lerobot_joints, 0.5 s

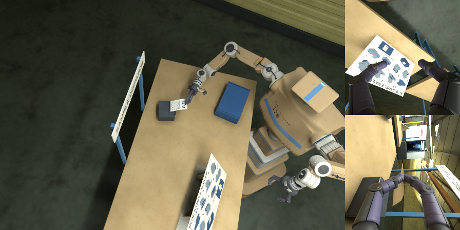R joints 58 75 -98 86 35 27 89, 520 -399 956, 81 59 -6, 11 -5 99, 0, tips 0 -5 145, 0 6 146. L joints 156 36 -129 95 -76 41 51, 421 313 1152, 26 -9 -96, 3 100 -8, 64, tips 0 40 141, 0 -40 141. Torso joints 458. Base. Camera 1066 304 2525, -24 -38 -89, -89 45 6
{"right_j1.pos": 58.2, "right_j2.pos": 75.4, "right_j3.pos": -97.8, "right_j4.pos": 85.7, "right_j5.pos": 34.5, "right_j6.pos": 26.8, "right_j7.pos": 88.7, "right_grip.pos": 0, "right_thumb_x.pos": 0.0, "right_thumb_y.pos": -4.5, "right_thumb_z.pos": 144.6, "right_index_x.pos": 0.0, "right_index_y.pos": 5.6, "right_index_z.pos": 145.6, "left_j1.pos": 156.1, "left_j2.pos": 35.5, "left_j3.pos": -128.8, "left_j4.pos": 95.0, "left_j5.pos": -76.2, "left_j6.pos": 40.6, "left_j7.pos": 51.4, "left_grip.pos": 51, "left_thumb_x.pos": 0.0, "left_thumb_y.pos": 40.5, "left_thumb_z.pos": 140.7, "left_index_x.pos": 0.0, "left_index_y.pos": -40.1, "left_index_z.pos": 141.4, "t1.pos": 457.9, "forward.pos": 0.0, "left.pos": 0.0, "turn_left.pos": 0.0}

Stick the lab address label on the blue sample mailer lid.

{"right_j1.pos": 61.6, "right_j2.pos": 77.2, "right_j3.pos": -98.5, "right_j4.pos": 110.3, "right_j5.pos": 24.3, "right_j6.pos": 11.1, "right_j7.pos": 80.3, "right_grip.pos": 0, "right_thumb_x.pos": 0.0, "right_thumb_y.pos": 20.5, "right_thumb_z.pos": 128.6, "right_index_x.pos": 0.0, "right_index_y.pos": -31.1, "right_index_z.pos": 118.2, "left_j1.pos": 156.2, "left_j2.pos": 35.4, "left_j3.pos": -128.9, "left_j4.pos": 94.8, "left_j5.pos": -76.2, "left_j6.pos": 40.7, "left_j7.pos": 51.2, "left_grip.pos": 51, "left_thumb_x.pos": 0.0, "left_thumb_y.pos": 41.0, "left_thumb_z.pos": 140.8, "left_index_x.pos": 0.0, "left_index_y.pos": -40.1, "left_index_z.pos": 141.7, "t1.pos": 457.2, "forward.pos": 0.0, "left.pos": 0.0, "turn_left.pos": 0.0}
